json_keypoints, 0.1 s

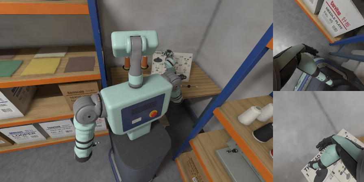R 467 -539 1101, 99 3 -13, 4 -100 7, 46, tips 13 10 105, 18 68 105, 4 68 105. L 195 262 505, 6 -90 -43, -42 -42 81, 81, tips 13 10 103, 18 -89 104, 3 -89 105. Base. Camera -361 224 1657, 61 -36 -70, -46 -89 6
{"right": {"points": [347.9, -542.7, 1116.4, 465.5, -506.1, 1098.3, 468.2, -571.6, 1103.0], "thumb": [12.7, 9.9, 104.6], "index": [18.0, 68.3, 105.3], "middle": [3.9, 68.3, 105.2]}, "left": {"points": [187.3, 369.5, 556.6, 174.1, 240.6, 545.6, 216.1, 282.5, 464.3], "thumb": [12.8, 10.3, 103.3], "index": [17.8, -89.0, 104.3], "middle": [3.4, -89.5, 105.3]}, "base": [0.0, 0.0, 0.000]}

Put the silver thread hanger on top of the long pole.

{"right": {"points": [361.8, -602.7, 1132.4, 473.0, -559.7, 1096.7, 481.2, -624.7, 1105.3], "thumb": [13.4, 10.4, 104.5], "index": [18.0, 68.2, 105.3], "middle": [3.9, 68.5, 105.2]}, "left": {"points": [187.2, 369.2, 556.8, 174.0, 240.3, 545.6, 216.0, 282.3, 464.4]}, "base": [0.0, -0.1, 0.000]}
